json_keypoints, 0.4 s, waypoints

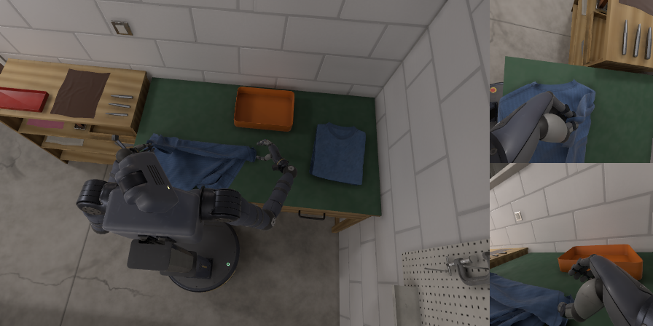R 487 -344 891, 23 78 -58, 94 -1 35, 55, tips 15 12 124, 21 82 125, 4 82 125, -12 82 121, -28 85 109. L 451 223 962, 71 -54 -45, 12 -54 83, 0, tips 17 -46 122, 23 -56 127, 4 -46 125, -13 -47 121, -27 -49 110. Base. Camera -160 -303 2361, 36 2 -93, 6 -100 0
{"right": {"points": [459.9, -437.6, 960.5, 452.0, -343.1, 877.9, 522.5, -344.0, 904.5], "thumb": [15.1, 11.6, 124.2], "index": [20.8, 82.2, 125.3], "middle": [3.9, 81.7, 125.2], "ring": [-12.5, 82.4, 121.3], "little": [-27.7, 84.8, 109.4]}, "left": {"points": [365.3, 287.2, 1016.2, 452.0, 217.2, 970.4, 449.6, 228.1, 953.8], "thumb": [16.9, -46.1, 122.5], "index": [22.5, -56.0, 127.2], "middle": [3.8, -45.9, 124.8], "ring": [-12.9, -46.9, 121.4], "little": [-27.1, -48.8, 109.6]}, "base": [0.0, 0.0, 0.000]}

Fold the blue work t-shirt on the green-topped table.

{"right": {"points": [445.5, -458.9, 985.4, 437.5, -368.9, 897.9, 508.8, -370.9, 921.6], "index": [20.8, 82.1, 125.3], "middle": [3.8, 81.6, 125.2], "ring": [-12.4, 82.5, 121.2]}, "left": {"points": [365.3, 287.1, 1016.3, 451.9, 217.1, 970.5, 449.6, 228.0, 953.9], "thumb": [22.1, -82.8, 97.1], "index": [17.9, -22.9, 110.9], "middle": [5.5, -34.3, 117.4], "ring": [-12.9, -47.0, 121.5]}}
